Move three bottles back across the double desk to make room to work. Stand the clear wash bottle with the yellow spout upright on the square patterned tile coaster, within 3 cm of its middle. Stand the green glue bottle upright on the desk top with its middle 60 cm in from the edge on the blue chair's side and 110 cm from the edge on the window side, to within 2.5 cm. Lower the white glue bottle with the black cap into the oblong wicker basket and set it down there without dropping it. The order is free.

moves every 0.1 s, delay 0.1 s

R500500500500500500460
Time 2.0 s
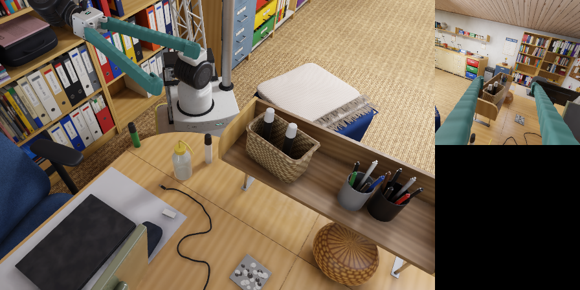C549 R477620424589522459461487409190e461552560

R498504501501501501460
R496511503501502501460
R493521507503503503500
R490532509505504504500
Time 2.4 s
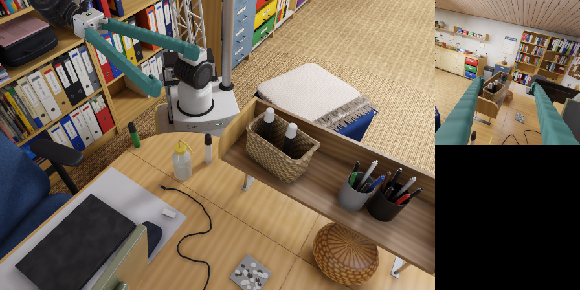C549 R475625426587523457458488410186e462552561

R487540512506506506460
R485545513507507507460
R485547514507507508460
R484548513507506508463
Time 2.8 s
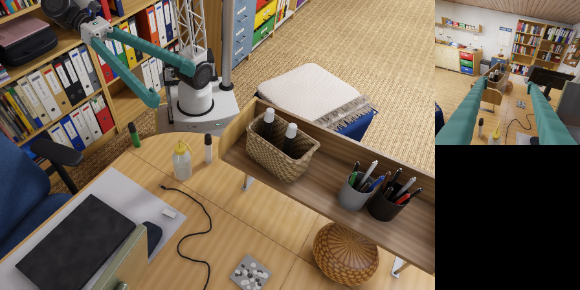C549 R469644431581532450450493414151e465552565

R485548514508506508500
R484547514508507508500
R484547514507507508500
R484547514507507507500
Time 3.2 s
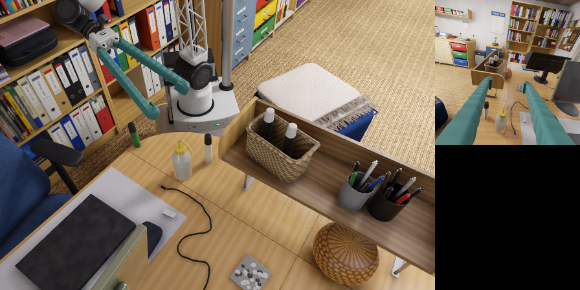C549 R462664438572543446442496419123e467551568

R485547514508507507500
R484547514507507507500
R485545514507506506500
R486542513507506505500
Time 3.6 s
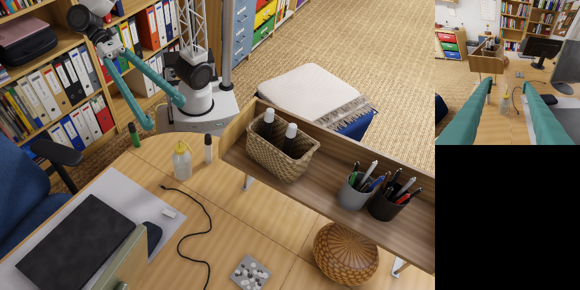C549 R456684444564551443434499425123e467551568

R489533510506505505500
R492523507504503504500
R496514504503502503500
hold
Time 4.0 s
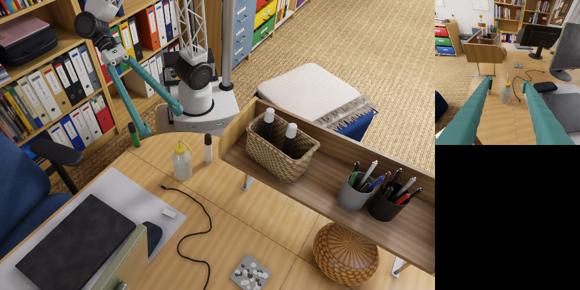C549 R452695447559556442430500429123e466551568

hold
R500500500
R500502500
R500509500e500509500
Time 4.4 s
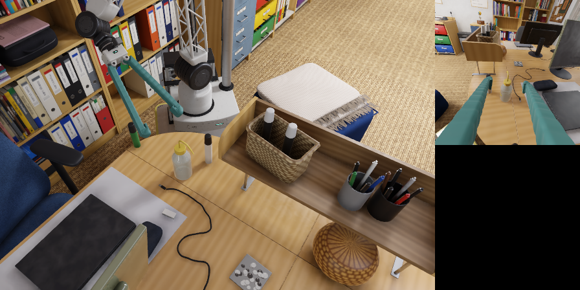C549 R452696447558557442429500429123e467551569

R500517500e501518501
R500523500e500523500
R500526500e497522497
R500525500e497521497
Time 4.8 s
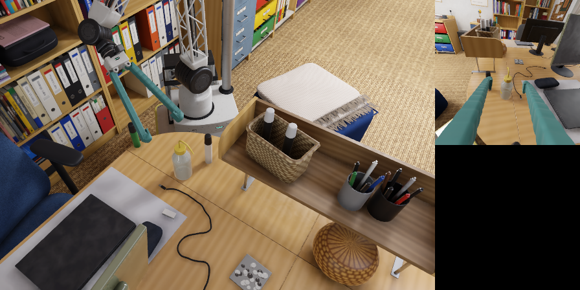C549 R452706447558557442430500429123e466560568

R500522500e499520499
R500519500e501520501
R500519500e502520501
R500517500e503520502
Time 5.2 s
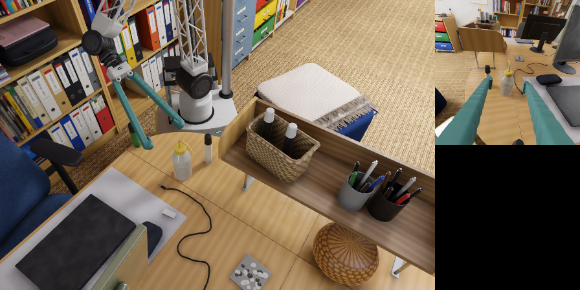C549 R452715447558557442430500429123e466569568

R500512500e505519504
hold
hold
hold
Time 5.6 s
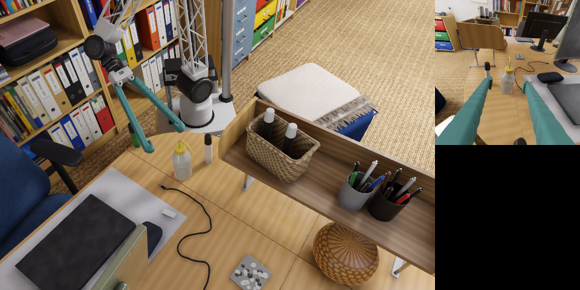C549 R452717447558557442429500429123e468573569

hold
hold
R505505496500500500476
R511511490500500500474
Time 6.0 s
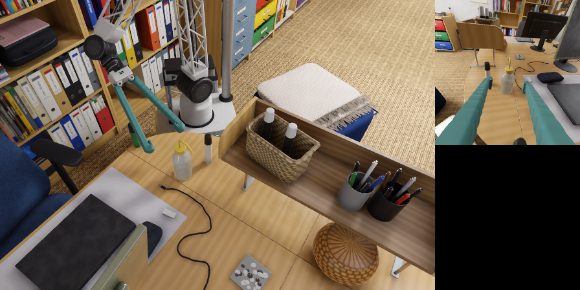C549 R453718447558557442429500429123e467573568

R518518482
R524522477
R525524476
R522522478499501500463
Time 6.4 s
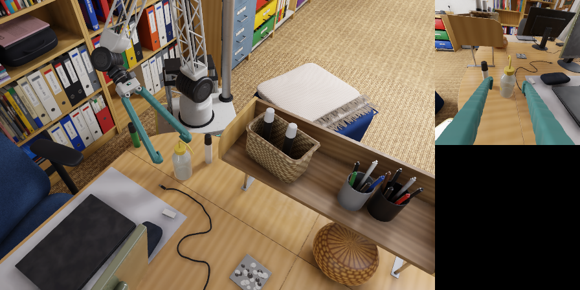C549 R462727437559558443430501429111e462574562

R517517483
R511511489
R505505495
hold
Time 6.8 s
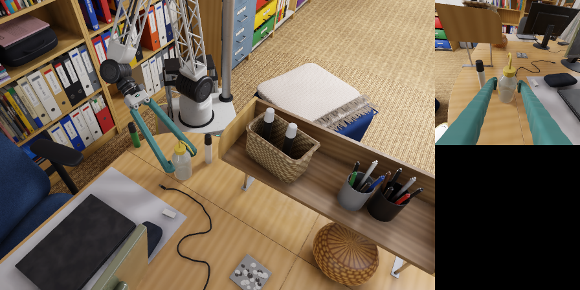C549 R467733432558558443430500429082e459574557

R500500500
R500500500500500500479
hold
hold
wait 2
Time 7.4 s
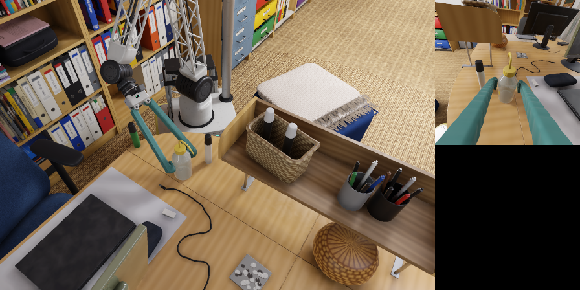C549 R467733432558558442430500429082e459574557

hold
hold
hold
R500499500
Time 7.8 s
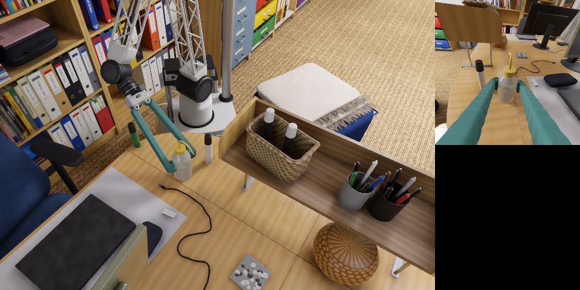C549 R467733432558557442430500429072e459574557

R500495500
R500489500
R500483500
R500478500
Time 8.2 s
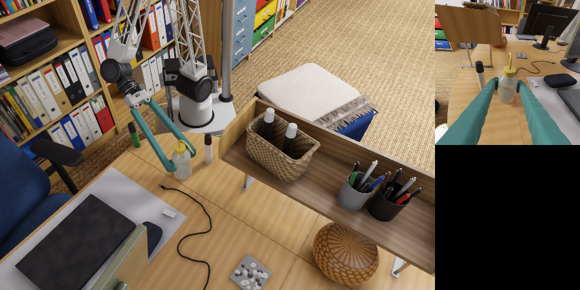C549 R467730432558558443430500429072e462574560

R500480500
R500486500
R499492499
R499497500
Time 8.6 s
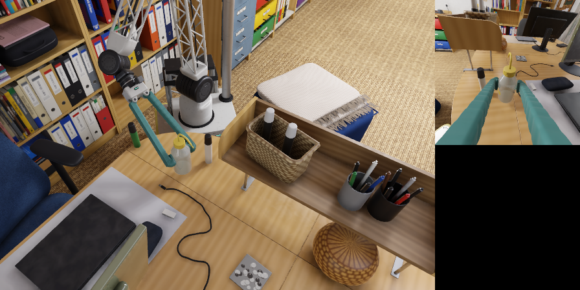C549 R467723432558558443430500429072e466574565

hold
hold
R503496493
R506492485
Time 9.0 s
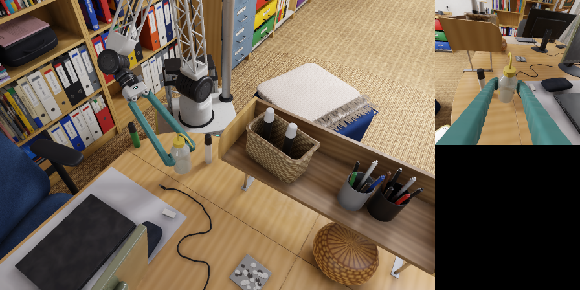C549 R467722431558557442430500429072e465574565

R510488475
R512486467499501499500
R515488460
R518491455
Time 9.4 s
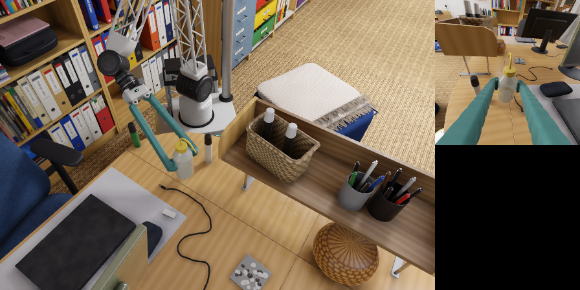C549 R472718419558559443430501429072e464574561

R520494453498502499500
R521497453
R523499455
R524500456498502499500
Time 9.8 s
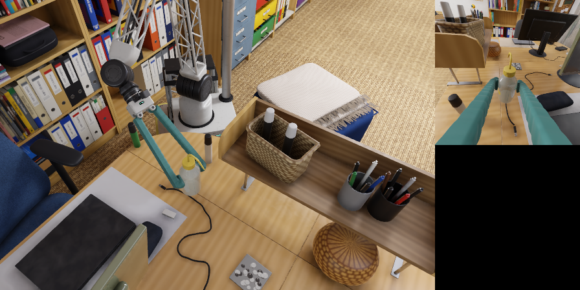C549 R480716399557559443429501430072e462575550

R526500457
R527501458498502499500
R529501458
R530501459498502499500
